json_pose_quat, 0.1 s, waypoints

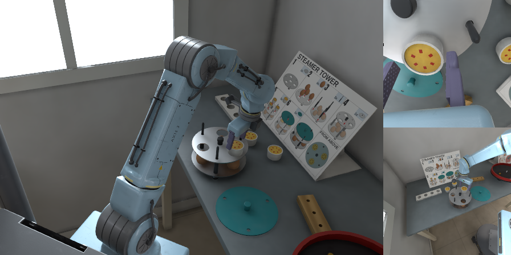R 551 -124 132, 4 14 -99, 96 -29 0, 65. Base. Camera -368 -338 862, 73 31 -60, 41 -91 2
{"arm": {"position": [0.551, -0.124, 0.132], "rotation": [0.045, -0.802, -0.593, -0.058], "gripper": 0.065}, "base": [0.000, 0.000, 0.000]}

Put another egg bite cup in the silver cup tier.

{"arm": {"position": [0.589, -0.155, 0.146], "rotation": [0.045, -0.802, -0.593, -0.062]}}
